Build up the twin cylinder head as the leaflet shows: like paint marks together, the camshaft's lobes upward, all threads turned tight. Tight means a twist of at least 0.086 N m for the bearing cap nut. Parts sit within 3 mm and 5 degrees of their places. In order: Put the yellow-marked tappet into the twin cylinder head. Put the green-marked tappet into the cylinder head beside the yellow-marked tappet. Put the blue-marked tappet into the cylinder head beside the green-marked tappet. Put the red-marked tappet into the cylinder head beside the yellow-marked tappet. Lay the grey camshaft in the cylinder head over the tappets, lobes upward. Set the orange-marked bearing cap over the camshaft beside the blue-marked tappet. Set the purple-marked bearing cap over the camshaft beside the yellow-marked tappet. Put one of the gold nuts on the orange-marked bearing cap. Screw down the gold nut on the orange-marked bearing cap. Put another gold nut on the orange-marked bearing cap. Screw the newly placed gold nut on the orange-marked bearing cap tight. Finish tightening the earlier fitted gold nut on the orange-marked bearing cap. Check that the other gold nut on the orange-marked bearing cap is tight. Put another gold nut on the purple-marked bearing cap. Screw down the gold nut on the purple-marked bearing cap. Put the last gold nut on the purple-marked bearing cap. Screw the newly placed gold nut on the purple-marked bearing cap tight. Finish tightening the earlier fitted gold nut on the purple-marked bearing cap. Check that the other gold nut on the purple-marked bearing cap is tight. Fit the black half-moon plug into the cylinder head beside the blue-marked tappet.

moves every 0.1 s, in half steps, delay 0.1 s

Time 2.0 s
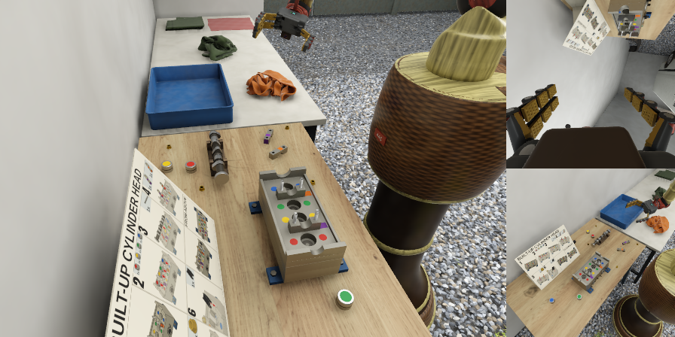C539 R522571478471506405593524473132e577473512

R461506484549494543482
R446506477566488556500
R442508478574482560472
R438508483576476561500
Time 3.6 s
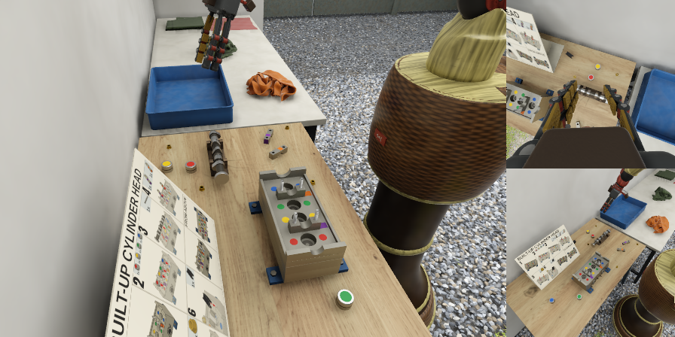C539 R469581463467591476440500580056e575453466

R426512477538408504500
R428508476539408499500
R432508475537410493500
R440508479532420489500
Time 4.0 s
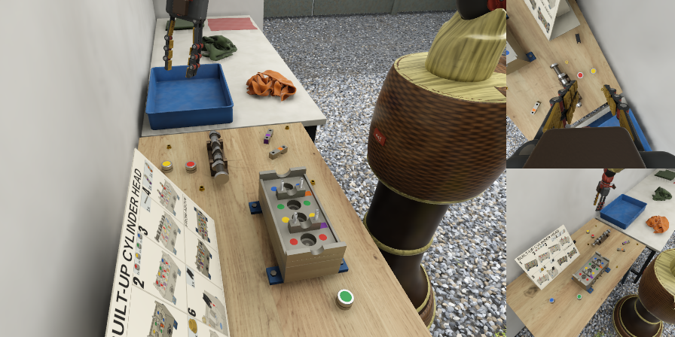C539 R452584459481597485403485521055e560464461

R450508482526432488500
R462504486519446489500
R470502490515456489500
R480500493510468493500
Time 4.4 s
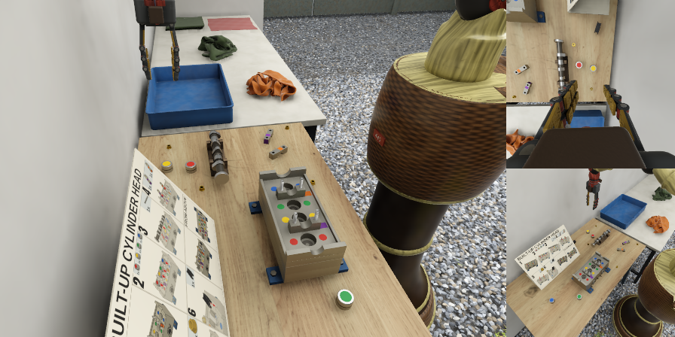C539 R441586456496600496404495472055e546480456

R486500495506478495500
R495498496503488498500
R502498499
hold
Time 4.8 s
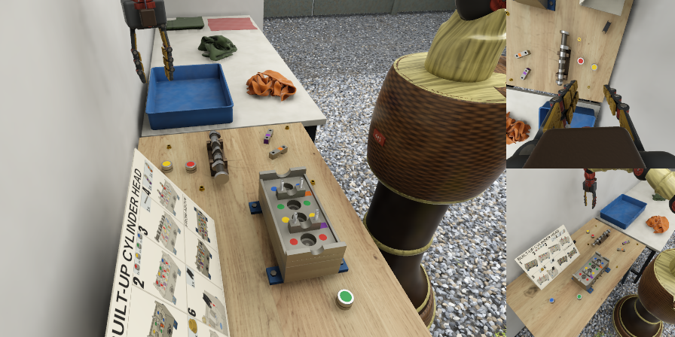C539 R438586455500600500409500458055e540488454

hold
hold
hold
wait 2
R504494499
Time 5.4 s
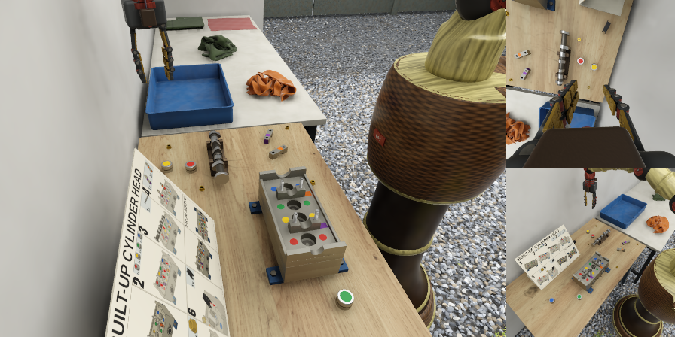C539 R438586455500600500409500458055e540488454

R506492501
hold
R504496499
hold
hold
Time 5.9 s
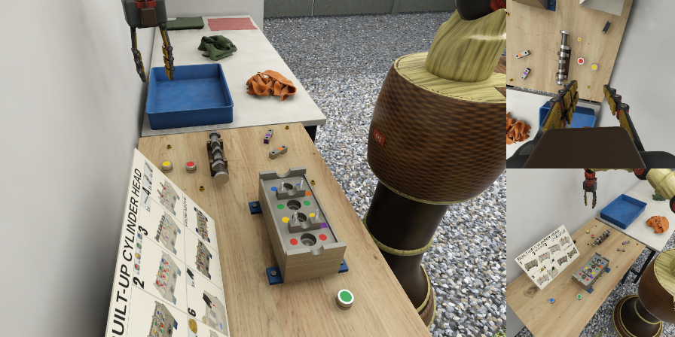C539 R439586455500600500409500458055e541487454

R503500500
R504508499e487530499
R506520501e487542499
R504530499e490552500
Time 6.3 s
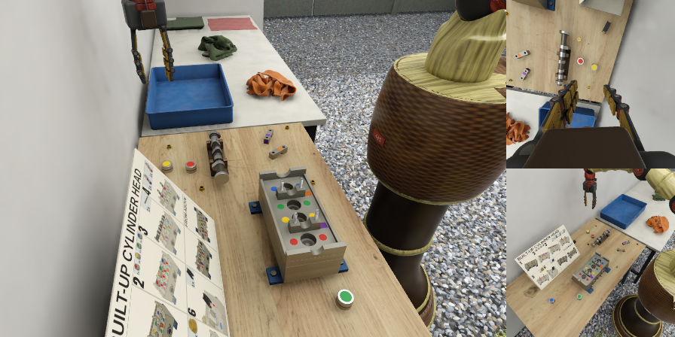C539 R439587455500600500409500458055e540488454

R503536500e487558499
R503538500e487558499
R503534500e487556499
R504530499e489552498
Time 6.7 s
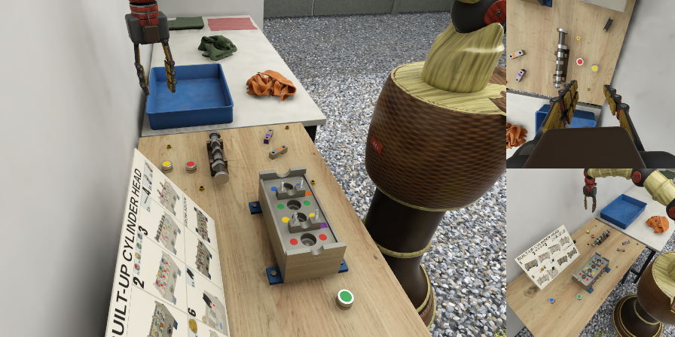C539 R439596455500600500409500458055e540495454

R504526499e489550498
R504524499e489550498
R503526500e487552499
R503526500e487552499
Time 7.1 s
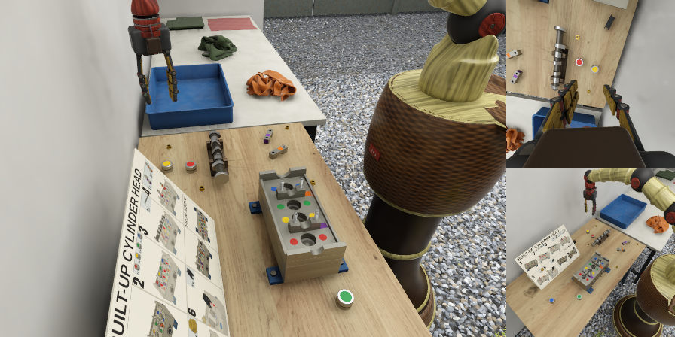C539 R439602455500600500409500458055e540502454

R503526500e490552500
R503528500e490554500
R504530499e489554498
R504528499e489552498
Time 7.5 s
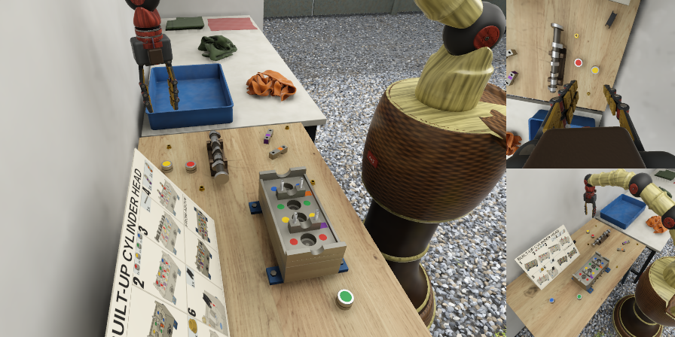C539 R439609455500600500409500458055e540509454

R503528500e489552498
R503530500e490554500
R503530500e490554500
R503526500e490552500
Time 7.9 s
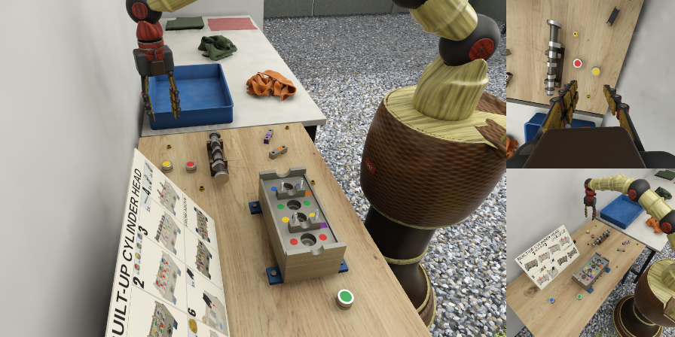C539 R439616455500600500409500458055e540516454

R504528499e490552500
R504530499e490554500
R504532499e489554498
R502528499e489552498
